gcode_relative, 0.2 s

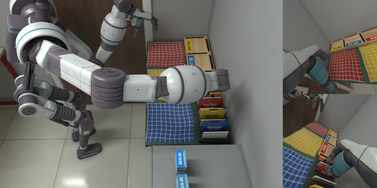R 720 -597 174, 0 0 -100, 52 85 0, 13, tips 23 44 151, 30 75 153, 6 79 153. L 654 -28 202, 0 0 -100, -100 0 0, 119, tips 21 14 152, 30 -130 154, 6 -130 154. Base. Camera 192 -1179 1125, 20 59 -78, 91 -41 -8

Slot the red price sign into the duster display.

T1 G91 G1 X20.4 Y-6.9 Z-6.1 A-0.4 B0.0 C2.9 S20.8
T1 M100 (thumb) -0.3 -1.3 0.3
T1 M100 (index) 0.0 1.0 -1.0
T1 M100 (middle) 0.0 0.3 0.3
